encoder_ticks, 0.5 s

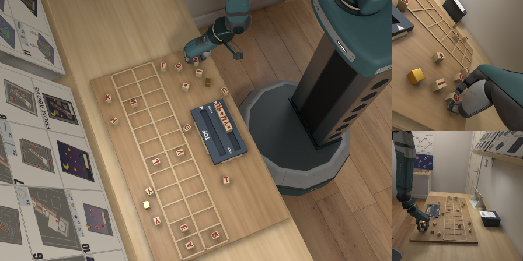R joints 23 60 128 -46 -16, 446 -157 36, -3 -17 -99, 98 -18 0, 5, tips 15 32 124, 16 61 125, 6 44 71. Torso joints 779. Base. Camera 753 526 1206, -17 -35 -92, -92 38 2
2308,2731,3504,1521,1868,5,15,32,124,16,61,125,6,44,71,779,0,0,2048

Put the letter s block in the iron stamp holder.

2278,2792,3526,1333,1532,1,15,34,124,16,59,125,6,43,72,779,0,0,2048
